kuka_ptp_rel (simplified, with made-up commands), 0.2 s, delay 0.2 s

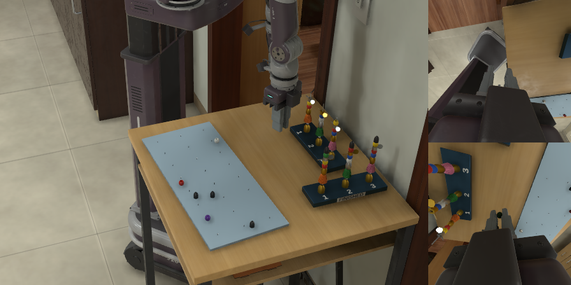R joints 13 41 33 96 -2 9 8, 399 -268 924, 1 -1 -100, -32 -95 0, 13. L joints -40 22 65 93 4 1 64, 256 23 907, -1 1 -100, 48 -88 -1, 26. Torso joints 856. Camera 889 -1619 1937, -36 71 -60, 89 46 1

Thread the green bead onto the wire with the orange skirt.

R: PTP_REL {A1 -7.18, A2 -1.96, A3 -1.34, A4 0.32, A5 -2.07, A6 3.28, A7 1.85}
R: GRIP(9.2)
